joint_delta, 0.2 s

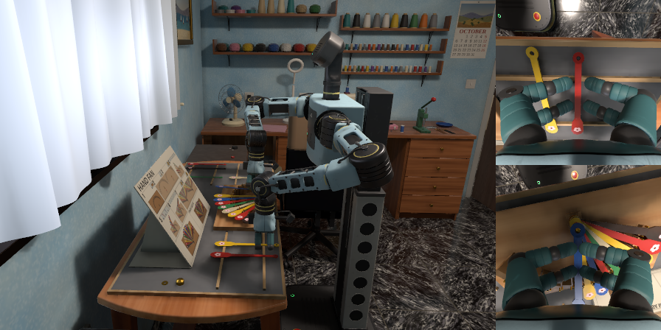R joints 88 21 -104 117 79 -70 18, 331 23 81, 2 14 -99, 17 98 14, 1, tips 19 -9 108, 19 8 108, -19 9 108, -19 -9 108. L joints 93 103 -118 129 73 -71 -60, 299 393 45, 0 0 -100, -1 100 0, 13, tips 19 15 109, 19 -14 109, -19 -15 109, -19 14 109. Torso joints 683. Base. Camera 320 1376 662, 3 -95 -32, -100 -3 1

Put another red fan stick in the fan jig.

R495499494499491504502499t500503498i500496498m500496497r500505496 L500500500500500500500501t500500500i500500500m500500500r500500500 B500500500
